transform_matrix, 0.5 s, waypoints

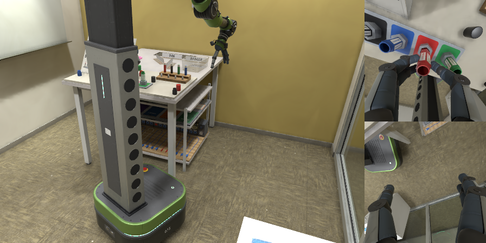R 601 -101 954, 0 0 -100, 100 0 0, 126, tips 0 -75 146, 12 74 147, -12 74 147. L 305 402 884, -2 2 -100, 58 -81 -3, 19, tips 0 17 145, 12 -19 147, -12 -18 146. Base. Camera -867 -1128 1437, 66 60 -45, 68 -73 2
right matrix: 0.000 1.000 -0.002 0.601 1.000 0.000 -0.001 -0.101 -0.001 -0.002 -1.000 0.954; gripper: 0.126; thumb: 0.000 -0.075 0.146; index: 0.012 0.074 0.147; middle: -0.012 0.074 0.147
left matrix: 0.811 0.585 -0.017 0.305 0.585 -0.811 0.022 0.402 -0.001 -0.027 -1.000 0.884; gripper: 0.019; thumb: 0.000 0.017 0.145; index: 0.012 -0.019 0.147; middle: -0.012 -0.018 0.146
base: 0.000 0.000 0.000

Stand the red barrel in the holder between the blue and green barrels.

right matrix: 0.000 1.000 -0.002 0.601 1.000 0.000 -0.002 -0.101 -0.002 -0.002 -1.000 0.954
left matrix: 0.811 0.585 -0.006 0.304 0.585 -0.810 0.037 0.401 0.016 -0.033 -0.999 0.873; gripper: 0.004; thumb: 0.000 0.007 0.141; index: 0.012 -0.010 0.144; middle: -0.012 -0.011 0.144
